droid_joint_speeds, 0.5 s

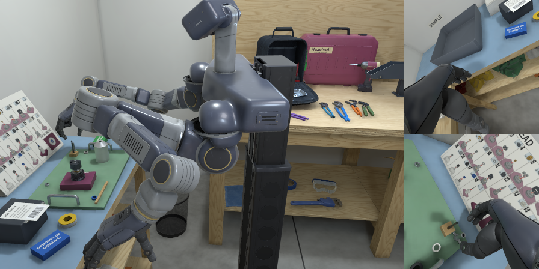R joints 52 73 -57 52 76 -73 -35, 629 -409 100, -1 1 -100, 90 43 0, 44, tips 15 17 124, 23 76 126, 7 76 125, -10 40 66, -21 39 59. L joints -1 110 84 125 -79 -104 -122, 296 406 183, 0 0 -100, -100 0 0, 96, tips 15 12 123, 21 -106 124, 4 -106 125, -13 -107 122, -28 -104 102. Torso joints 560. Base. Camera 180 924 699, -8 -90 -42, -100 9 1

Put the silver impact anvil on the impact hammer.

[-0.01, -0.04, 0.00, -0.07, -0.01, 0.05, -0.07, 0.55, 0.000, 0.000, 0.000, 0.000, 0.000, 0.000, 0.000, 0.000, 0.000, 0.000, 0.000, 0.000, 0.000, 0.000, 0.000, 0.00, 0.00, 0.00, 0.00, 0.00, 0.00, 0.00, 0.00, 0.000, 0.000, 0.000, 0.000, 0.000, 0.000, 0.000, 0.000, 0.000, 0.000, 0.000, 0.000, 0.000, 0.000, 0.000, 0.000, 0.000, 0.000, 0.000]
